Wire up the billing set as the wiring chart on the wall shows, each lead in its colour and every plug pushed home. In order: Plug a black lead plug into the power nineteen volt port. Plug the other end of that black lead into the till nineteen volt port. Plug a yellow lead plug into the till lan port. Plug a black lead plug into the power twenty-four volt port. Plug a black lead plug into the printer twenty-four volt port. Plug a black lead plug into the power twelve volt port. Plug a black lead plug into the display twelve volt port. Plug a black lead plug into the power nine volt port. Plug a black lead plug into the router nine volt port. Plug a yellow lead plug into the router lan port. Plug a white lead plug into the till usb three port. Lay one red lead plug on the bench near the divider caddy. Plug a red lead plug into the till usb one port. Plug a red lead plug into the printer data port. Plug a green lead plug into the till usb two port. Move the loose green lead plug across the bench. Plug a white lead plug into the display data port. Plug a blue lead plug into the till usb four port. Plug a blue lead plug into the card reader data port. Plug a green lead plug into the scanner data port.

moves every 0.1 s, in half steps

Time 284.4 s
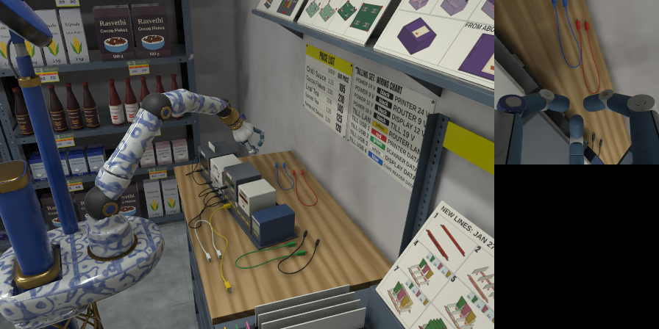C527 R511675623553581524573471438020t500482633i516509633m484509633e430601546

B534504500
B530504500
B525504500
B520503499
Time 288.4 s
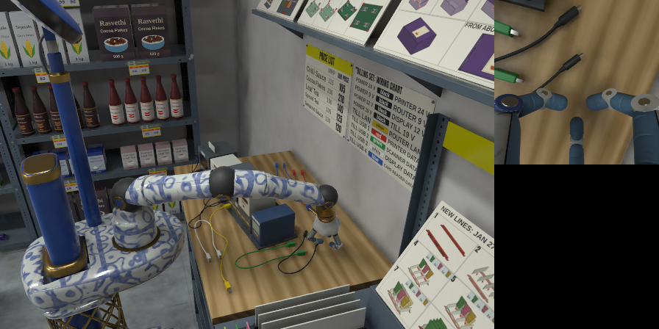C527 R569722526515594530598483504027t500479633i519511633m482511633e482641495

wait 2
R501498503
hold
R502500501
hold
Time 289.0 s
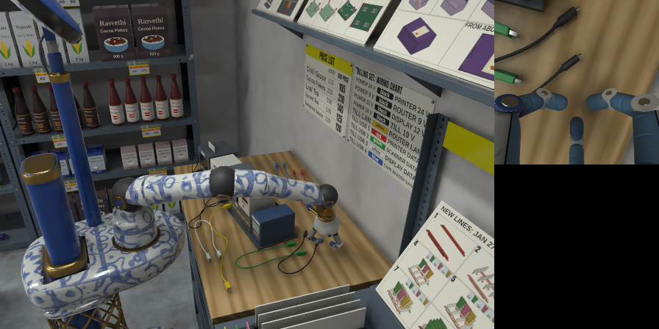C527 R569721527515594530598483504027t500479633i519511633m482511633e482641495

hold
R490508511512498494500t500503500i497498500m503498500
R480516519522496491500t500503499i498499499m503498499
R478516518523496489500t500505498i495497497m505497497
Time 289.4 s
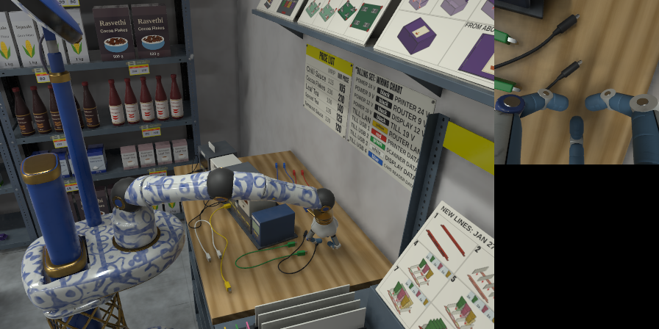C527 R567723529518591538598479504023t500481633i517510633m483510633e480641490

R480514519523494489500t500500499i499499499m501499499e482512445
R482512520522494491500t500501499i497498499m503499499e484518450
R483512516520496492500t500499501i501500501m499501501e487520458
R487514514516498494500t500501500i499500500m501499500
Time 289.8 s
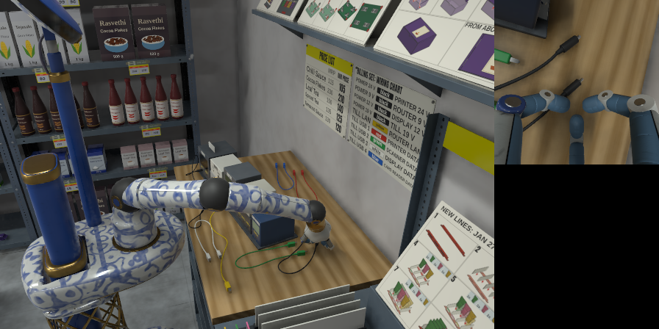C527 R563726534523583552596472503018t500482632i515508631m486508631e477643480

R489514513513498495500t500500501i501501501m498501501
R492520507511498496500
R496524503m499501501
R497522501
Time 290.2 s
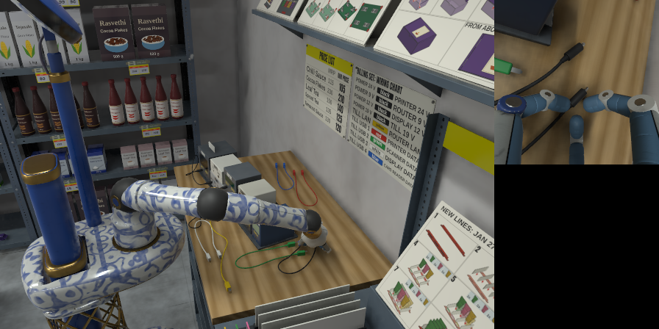C527 R562730536524578558595469502019t500482632i515509632m485509632e476648476

R499516502
R500508500
hold
hold
R500504500504498497500t500505500i496498500m504497500
